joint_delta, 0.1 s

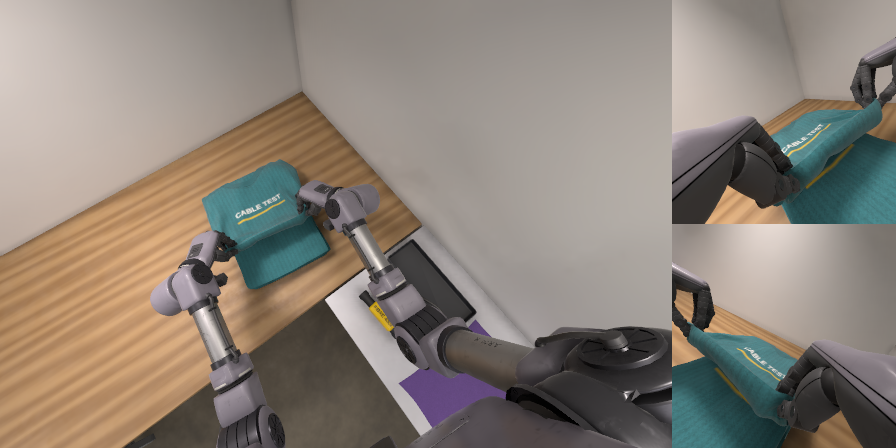R joints 10 -8 87 25 -57 -20, 553 -110 960, 9 36 -93, 94 29 20, 2, tips 7 37 123, 21 51 126, 5 57 126, -11 47 122, -28 48 109. L joints 10 -7 87 26 -57 -20, 554 110 959, 8 -36 -93, -94 29 -19, 2, tips 19 -33 125, 21 -51 126, 5 -49 125, -11 -45 121, -28 -48 110. Torso joints 648. Base. Camera 209 -27 1736, 32 -18 -93, -49 -87 0

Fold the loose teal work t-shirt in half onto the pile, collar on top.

R482503502513509487498t512537481i498476488m500486493r500500500l500500500 L480502504510512489498t501459480i498524488m500512493r501503499l500499500 B500500500
